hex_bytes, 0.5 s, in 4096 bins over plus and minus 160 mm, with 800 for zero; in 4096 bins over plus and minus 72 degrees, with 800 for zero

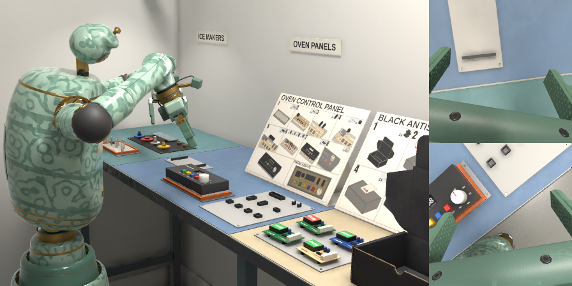R -66 352 1552, 43 90 4, 9 1 -100, 110. L -165 402 2070, 10 91 -41, -97 0 -23, 110. Base. Camera 556, 0 23 97, 100 0 0

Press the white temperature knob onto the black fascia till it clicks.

80A8E370C8258037A400080080080080080080000C800800800
